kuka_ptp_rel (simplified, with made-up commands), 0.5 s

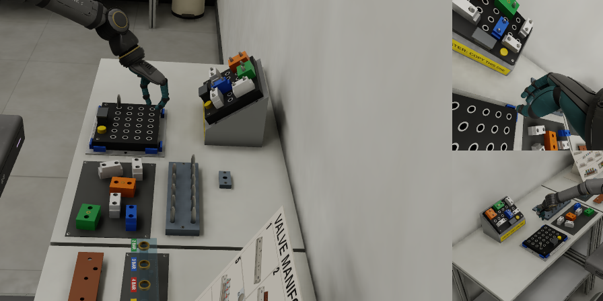R joints -28 16 -3 105 -44 41 79, 514 133 121, 1 0 -100, 91 -42 1, 15, tips 13 25 104, 18 53 105, 3 53 105. Torso joints 525. Base. Camera 568 -1222 880, 8 83 -55, 100 -5 8

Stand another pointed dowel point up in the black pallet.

PTP_REL {A1 15.08, A2 10.11, A3 0.51, A4 -13.36, A5 10.55, A6 -5.13, A7 -20.96}
GRIP(15.7)
